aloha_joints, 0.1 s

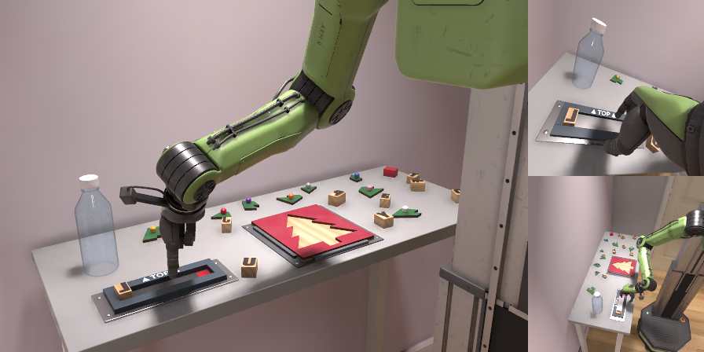R joints -28 38 114 -100 128, 236 -439 69, 9 -5 -99, -36 -93 1, 31, tips 15 15 124, 15 79 126, 6 43 74, -10 40 66. Torso joints 887. Base. Camera 500 317 491, -48 -81 -33, -86 52 -3
[-0.490, 0.669, 1.985, -1.740, 2.226, 0.32, 0.015, 0.015, 0.124, 0.015, 0.079, 0.126, 0.006, 0.043, 0.074, -0.010, 0.040, 0.066, 0.887, 0.000, 0.000, 0.000]

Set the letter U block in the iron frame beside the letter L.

[-0.542, 0.642, 2.051, -1.867, 2.362, 0.32, 0.015, 0.015, 0.124, 0.015, 0.079, 0.126, 0.006, 0.043, 0.074, -0.010, 0.040, 0.065, 0.887, 0.000, 0.000, 0.000]
